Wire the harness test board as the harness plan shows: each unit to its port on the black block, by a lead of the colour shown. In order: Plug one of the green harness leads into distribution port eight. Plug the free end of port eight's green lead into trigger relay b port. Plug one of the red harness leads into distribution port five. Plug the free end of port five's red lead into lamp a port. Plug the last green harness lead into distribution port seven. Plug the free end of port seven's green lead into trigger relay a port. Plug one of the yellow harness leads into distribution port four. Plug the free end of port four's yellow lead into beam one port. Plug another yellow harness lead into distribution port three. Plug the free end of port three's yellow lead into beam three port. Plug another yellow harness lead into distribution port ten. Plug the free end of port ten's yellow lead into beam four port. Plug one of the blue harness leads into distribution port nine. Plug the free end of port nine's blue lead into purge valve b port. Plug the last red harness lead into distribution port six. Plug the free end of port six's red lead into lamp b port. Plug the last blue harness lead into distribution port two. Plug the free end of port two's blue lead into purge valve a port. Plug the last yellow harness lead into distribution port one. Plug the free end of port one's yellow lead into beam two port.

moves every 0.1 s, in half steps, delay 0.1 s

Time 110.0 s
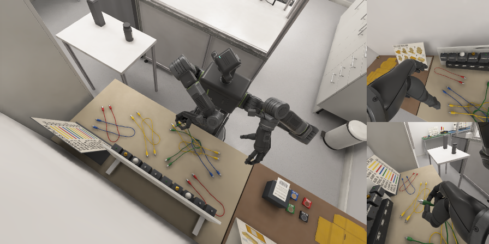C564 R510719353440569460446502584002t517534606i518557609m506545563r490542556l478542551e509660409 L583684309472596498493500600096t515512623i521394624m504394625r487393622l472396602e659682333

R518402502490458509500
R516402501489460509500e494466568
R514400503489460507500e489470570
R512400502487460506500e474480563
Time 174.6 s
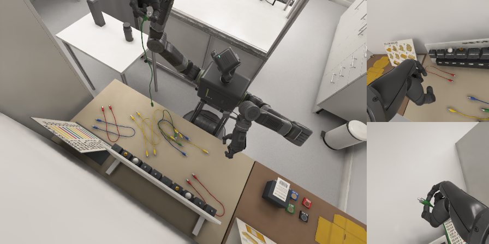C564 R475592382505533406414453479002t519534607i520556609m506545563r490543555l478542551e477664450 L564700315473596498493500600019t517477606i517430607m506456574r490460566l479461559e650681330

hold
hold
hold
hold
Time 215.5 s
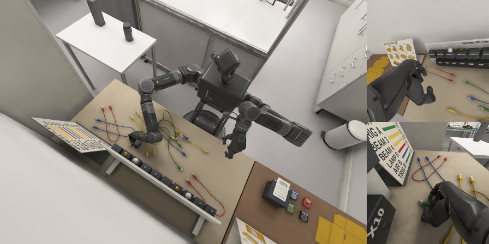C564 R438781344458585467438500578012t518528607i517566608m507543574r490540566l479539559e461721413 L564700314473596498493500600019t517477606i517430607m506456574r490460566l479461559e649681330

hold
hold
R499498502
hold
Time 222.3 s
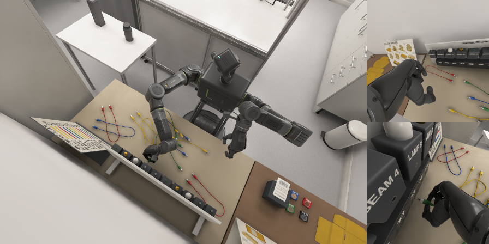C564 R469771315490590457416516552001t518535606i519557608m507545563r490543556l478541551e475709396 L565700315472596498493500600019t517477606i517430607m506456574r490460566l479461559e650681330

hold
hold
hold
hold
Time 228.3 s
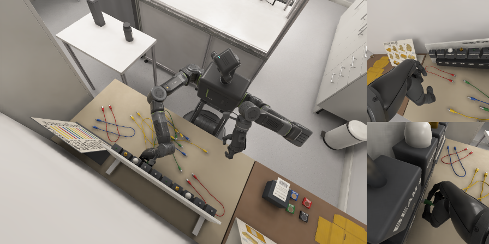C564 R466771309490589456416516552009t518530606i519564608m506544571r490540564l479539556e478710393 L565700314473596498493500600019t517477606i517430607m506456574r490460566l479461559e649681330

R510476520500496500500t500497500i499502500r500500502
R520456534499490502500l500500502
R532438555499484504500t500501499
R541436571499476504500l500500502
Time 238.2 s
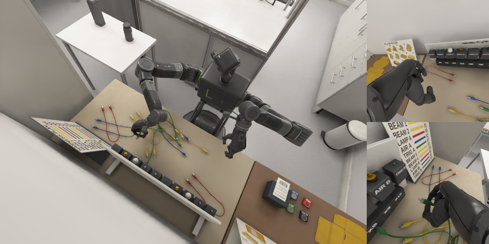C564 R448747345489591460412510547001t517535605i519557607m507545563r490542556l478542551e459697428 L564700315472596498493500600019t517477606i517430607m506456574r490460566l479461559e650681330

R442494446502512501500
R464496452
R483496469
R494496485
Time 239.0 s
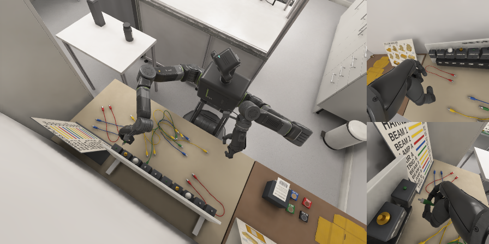C564 R436746335487592462416510554001t517535605i519557607m507545563r490542556l478542551e462698418 L564700315472596498493500600019t517477606i517430607m506456574r490460566l479461559e650681330

hold
hold
R504498501
hold
hold
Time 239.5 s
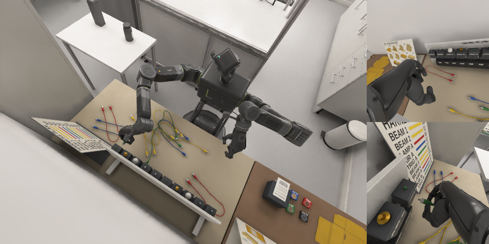C564 R436746335487592462416510554001t517535605i519557607m507545563r490542556l478542551e463699418 L564700315473596498493500600019t517477606i517430607m506456574r490460566l479461559e650681330

hold
R499496497
R496496492
R495496490
R495498490
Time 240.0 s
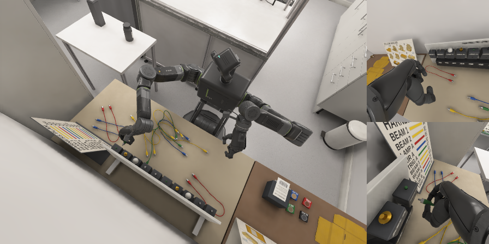C564 R436746334487592462416510554001t517535605i519557607m507545563r490542556l478542551e463699417 L564700315473596498493500600019t517477606i517430607m506456574r490460566l479461559e650681330

R495498490498500499500
R496498488
R496496488
R495496490
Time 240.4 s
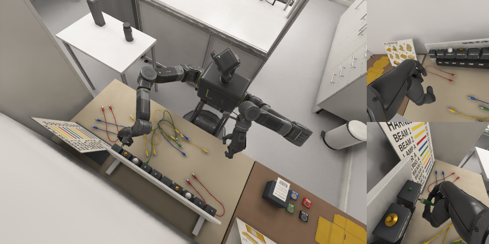C564 R435746332487591462416511554001t517535605i518557607m507545563r490542556l478542551e464699415 L564700315473596498493500600019t517477606i517430607m506456574r490460566l479461559e650681330

Rt503518490r500501499
hold
hold
hold
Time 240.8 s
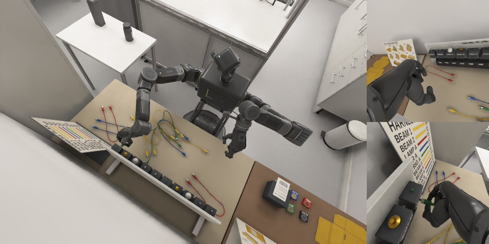C564 R434746331487591462416511554001t517535605i518557607m507545563r490543556l478542550e464699414 L564700315472596498494500600019t517477606i517430607m506456574r490460566l479461559e649681330

hold
R499498491
R498498489
R496498486
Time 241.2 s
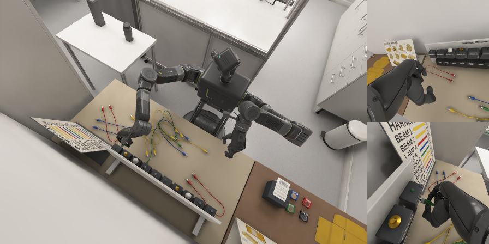C564 R434746331487591462417511554001t517535605i518557607m507545563r490543555l478542550e465700414 L564700315473596498493500600019t517477606i517430607m506456574r490460566l479461559e650681330

R494496485
R495498484
R495498484
hold
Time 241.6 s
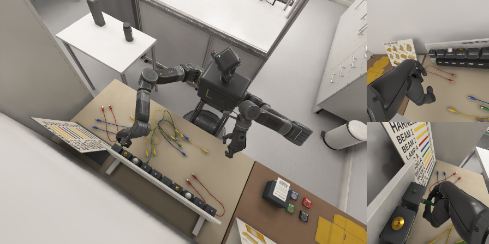C564 R433746329487591462417511554001t516535605i518557607m507545563r490543555l478542550e465700412 L564700315473596498493500600019t517477606i517430607m506456574r490460566l479461559e649681330

hold
hold
hold
hold
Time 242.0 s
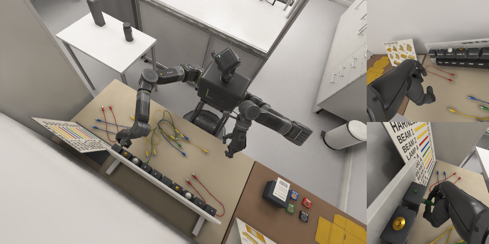C564 R433746329487591462417511554001t516536605i518557607m507545563r490543555l478542550e465700412 L565699315472596498494500600019t517477606i517430607m506456574r490460566l479461559e649681330

hold
R499498491t502509496i502490495 L495522484501508503500t500499500i500501500
R499498496t501500500i500499500 L490548469502518505500t500495499i500505499m500500499r500500499l500500499
R501498498t500499500i500501500 L485580452503528510500t500498500i500501500m500500501r500499500l500499500
R501498503t500498500 L483592445504536512500t501494499i501505499m500500498r500500498l500500499
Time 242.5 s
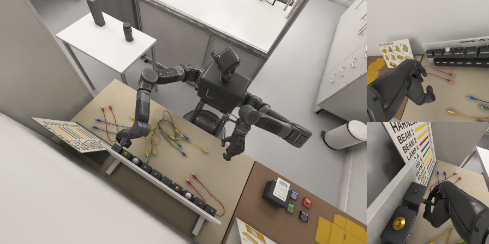C564 R433746329487591461416511554002t516535605i518560608m507545563r490543555l478542550e465700413 L563707310470595502503499600014t517474606i517433607m506456574r490460565l479461559e653688327

R502498505t500497500i500500499 L482600443504538514500t500501501i500499501m500500501r500500501l500500501
R506492508t500497500i500501499 L482602443504540514500
R512476519502498501500t500493502i499507500m500499504r500499504l501498502 L482602443504540514500e531572490
R521460537502494501500t501496501i499507500m500499507r500499503l501498505 L480604440506542515500
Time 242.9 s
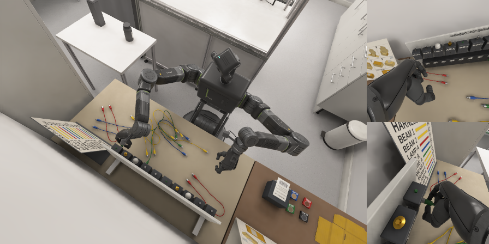C564 R434745330487591462416511553008t516530605i518562608m507544564r490543556l478541551e464699414 L558727299464592514529497596015t517474607i517432608m506456574r490460566l479461560e660703323

R536452561502486501500m500498507r500498507l500499504 L478602440506540515500
R547452578502480501500i500501500m500500506r500499504l500499506e476466581 L478602442504540514500
R553444580504470501500t501500500i500499500m500500504 L475606443504540514500
R551436568506464502500r500500502l501500504 L473608449504540514500
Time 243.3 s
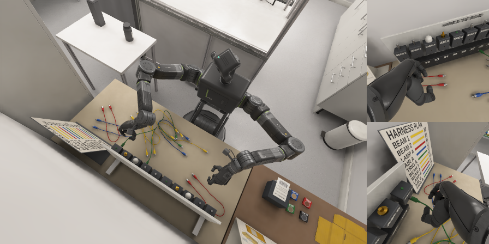C564 R442736342491592461410509543012t517528606i517567608m507543572r490541562l478539558e460693429 L554746289462589527554497584016t517475607i517432608m506456575r490460566l479461560e660715321

R548428552508460503500m499500502r500500502 L471610462504534514500
R543424540508460503500r500500502 L468604476502528511500
R541422533508460503500r500500502 L472584497502520507500
R540420533507460504500 L478562509501512504500
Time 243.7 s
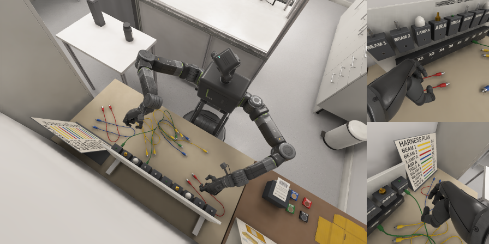C564 R451722351498593464402505518012t517528606i517566608m506543574r490541565l479539559e459689440 L549766283463585537569499572016t517475607i517432608m506456575r490460566l479461560e654726318

R538420532505460504500r500499501 L485532512
R538420530505460504500 L493514508
R540420531506458502500 L499500504500500500500
R544420532507460504500e511476529
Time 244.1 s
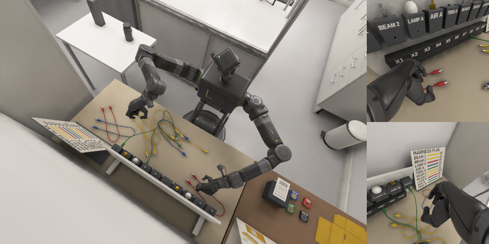C564 R458708357505595468400503492012t517528606i517566608m506543574r490540566l479539560e460686447 L547771285463585538571500571016t517475607i517432608m506456575r490460566l479461560e653728318

R548418538505460504500
R556416547505462504500
R560422554503466503500
R561432557503474503500
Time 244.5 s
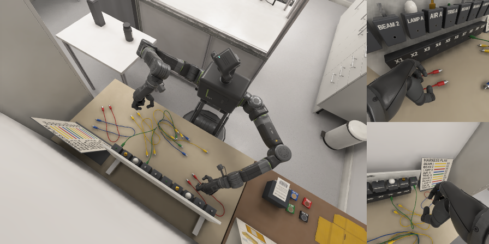C564 R468693365510596473405500468012t517528606i517566608m506543574r490540566l479539560e462682453 L547771285463585538571500570016t517475607i517432608m506456575r490460566l479461560e653728318

R553450550504482501500
R541466540502488501500
R524482523
R511490512
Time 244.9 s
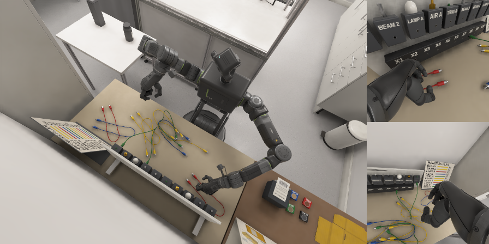C564 R476685373511596475409500459012t517528606i517566608m506543574r490540566l479539560e463680456 L547771285463585538571500570016t517475607i517432608m506456575r490460566l479461560e653728318

hold
hold
hold
L489510513499502502500
L479524524499504502500
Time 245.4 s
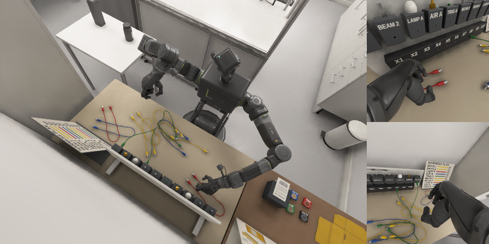C564 R477685373511596475409500459012t517528606i517566608m506543574r490540566l479539560e464680456 L546771285463585538571500570016t517475607i517432608m506456575r490460566l479461560e653729318

L471536536500506500500
L471536535500506500500e479506495
L476536528e482506496
L485534518
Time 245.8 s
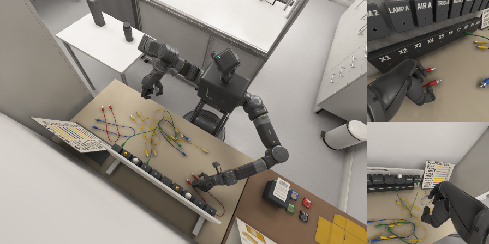C564 R477685373511596475409500459012t517528606i517566608m506543574r490540566l479539560e464679456 L541778291464585539574500568016t517475607i517432608m506456575r490460566l479461560e649730317

L495522509
hold
hold
hold
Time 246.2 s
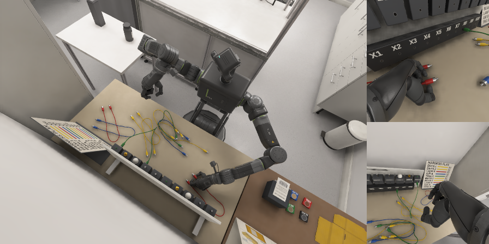C564 R477685373511596475409500459012t517528606i517566608m506543574r490540566l479539560e464679456 L540782292464585539574500568016t517475607i517432608m506456575r490460566l479461560e649732317

hold
hold
Lt500497500i500503500
Lt500495500i500505500
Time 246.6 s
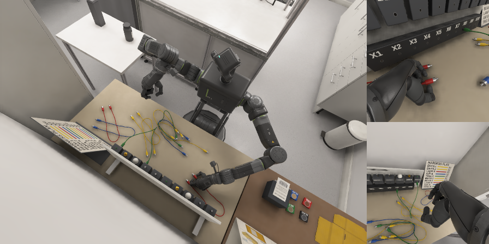C564 R477685373511596475409500459012t517528606i517566608m506543574r490540566l479539560e464679456 L540781292464585539574500568015t517474607i517432608m506456575r490460566l479461560e649732317

Lt501495500
Li501505500
Li501505500
Lt500499500i501505500
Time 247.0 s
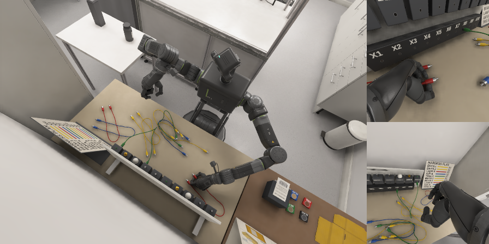C564 R477685373511596475409500459012t517528606i517566608m506543574r490540566l479539560e464679456 L540781292464585539574500568007t518469607i518438608m506456575r490460566l479461560e649732317

Lt500498500i501505500
Lt499497500i500505500
Lt500497500i500505500
Lt501494496i501506496m500500498r500500499l500500499
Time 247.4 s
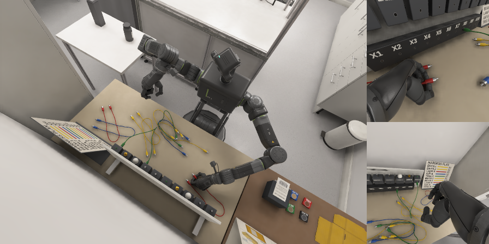C564 R477685373511596475409500459012t517528606i517566608m506543574r490540566l479539560e464679456 L540781292464585539574500568003t517468607i518443609m506456575r490460566l479461560e649732317

Lt502487492i503512491m500500497r500500497l501500497
Lt502481488i504517487m500500497
Lm500500497r500500497l501500497
L499492502t502482490i504517489m500500497r500500497l501500497
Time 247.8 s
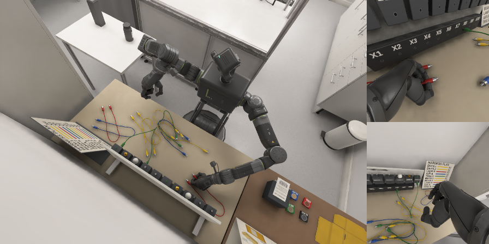C564 R477685373511596475409500459012t517528606i517566608m506543574r490540566l479539560e464679456 L540781292464585539574500568002t518466606i518443608m506456571r490460563l479461557e649732317

L499484502t501487493i503514492m500500497r500500497
L499472502t500491496i502510495m500500497r500500497l500500498
L501464503m500500497r500500497l500500498
L501462503m500500497l500500498
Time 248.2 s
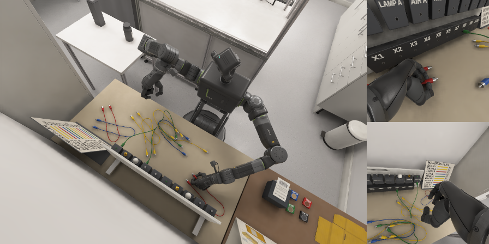C564 R477685373511596475409500459012t517528606i517566608m506543574r490540566l479539560e464679456 L540778292464585539574500568002t518466607i519443608m507456567r490460559l479461554e649730317

L501468503i502510494m500500497r500499497l500499498
L502478501
L502486501t501491495m500499498l500499499
Lt501490495i502511493m500499498r499499499l500499499
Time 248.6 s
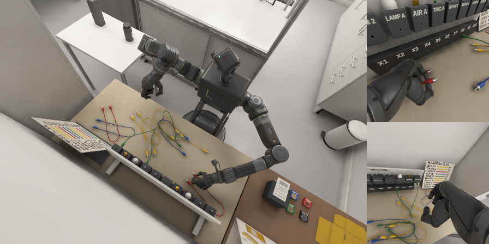C564 R477685373511596475409500459012t517528606i517566608m506543574r490540566l479539560e464679456 L540773292464585539574500568002t518466606i519443608m507456564r491459557l479460552e649728317

hold
Lr499498499l500499499
Lt501489495i502512493
Lt501489494
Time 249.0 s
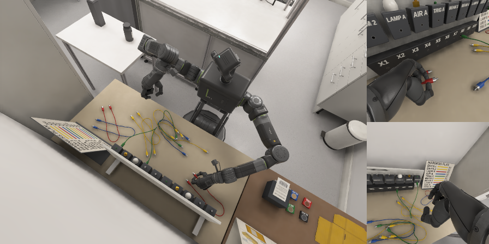C564 R477685373511596475409500459012t517528606i517566608m506543574r490540566l479539560e464679456 L540773292464585539574500568002t518466607i521443609m507455563r490458556l478459551e649728317

L501484504499498502500t501488494i500513492
L499456510502492505500t503489494i495510493
L497422516506484508500t504490495i495509494
L495396520507476511500
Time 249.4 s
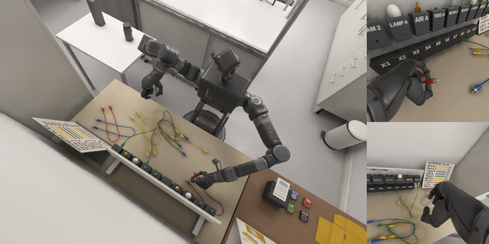C564 R477685373511596475409500459012t517528606i517566608m506543574r490540566l479539560e464679456 L539766294460583539570501571002t516467607i522444609m507455563r490457556l478458551e651726317

L496382524508472513500
L496376524510472514500t503490494e518448508
L495376526510472514500t503491495
L494374523510472514500
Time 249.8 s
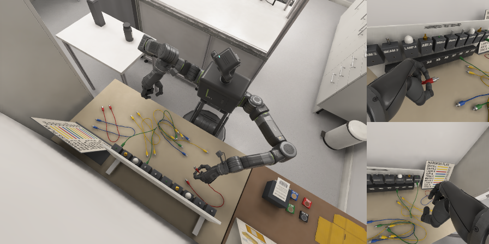C564 R477685373511596475409500459012t517528606i517566608m506543574r490540566l479539560e464680456 L538744298446577535556502583002t518466607i521444609m507455563r490457556l478458551e654716319

L493374525510472514500
L494372523509472516500
L497372520507472515500e493446508
L499372515507472515500t502489494i500511492e490442511
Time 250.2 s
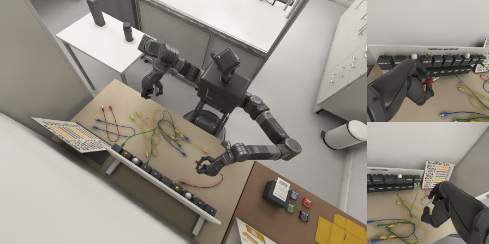C564 R477685373511596475409500459012t517528606i517566608m506543574r490540566l479539560e464680456 L536720301433569527539502592002t518467607i521444609m507455563r490457556l478458551e654708320

L499372510506472515500t502491495i500510493
L499376504503472516500i500510494
L501372498500472517500
L501372496500474517500i501509494
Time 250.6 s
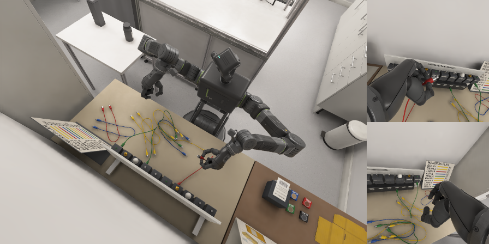C564 R476685373511596475409500459012t517528606i517566608m506543574r490540566l479539560e464680456 L535696301422561515521502598002t519466606i520444609m507455563r490457556l478458551e651698322

L504374495500474517500
L502374494501474515500e470440519
L502378494501474515500
L501382496501474515500
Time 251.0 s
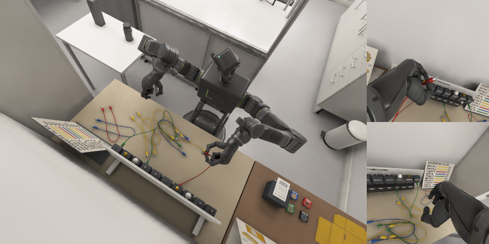C564 R477685373511596475409500459012t517528606i517566608m506543574r490540566l479539560e464680456 L535672299415552502504503600002t519466606i519444608m507455563r490457556l478458551e646687325

L501394496501476515500
L501398496499478515500
L501404496500480513500
L503406497500480513500
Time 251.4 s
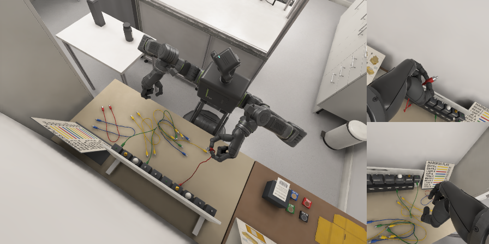C564 R476685373511596475409500459012t517528606i517566608m506543574r490540566l479539560e464680456 L535652298411545490489502599002t519466606i519444608m507455563r490457556l478458551e639678330

L503408497500480513500
L503412497500480513500
L510428497501484509500
L527452495
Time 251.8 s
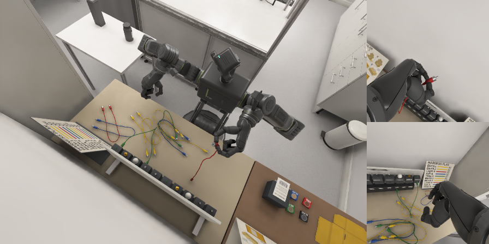C564 R476685373511596475409500459012t517528606i517566608m506543574r490540566l479539560e464680456 L535636297410538479477500597002t519466606i519444608m507455563r490457556l478458551e632670335

L543472492t500491496
L552484490e535500503
L552486490
L551490494
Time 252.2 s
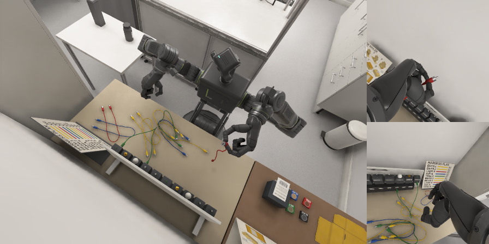C564 R477685373511596475409500459012t517528606i517566608m506543574r490540566l479539560e464680456 L543632295410538478476500597002t519466606i518444608m507455563r490457556l478458551e637670336

L549492494
L547496493
L548498491
L549502494
